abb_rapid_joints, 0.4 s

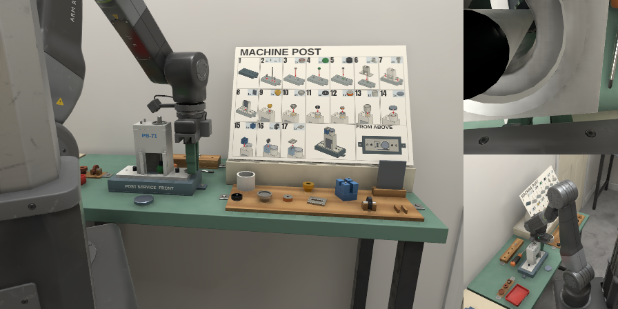R joints 51 26 112 0 42 71, 230 -313 51, 0 -1 -100, 85 -52 0, 15. Torso joints 384. Camera -490 -96 303, 88 -39 -28, -40 -91 -1
MoveAbsJ [50.6,25.6,111.8,-0.3,42.2,71.2], vmax, fine, tool0;
g_MoveTo 14.7;
Set_torso [383.9];

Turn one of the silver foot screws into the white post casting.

MoveAbsJ [47.9,23.9,114.7,-0.5,41.1,74.1], vmax, fine, tool0;
g_MoveTo 12.9;
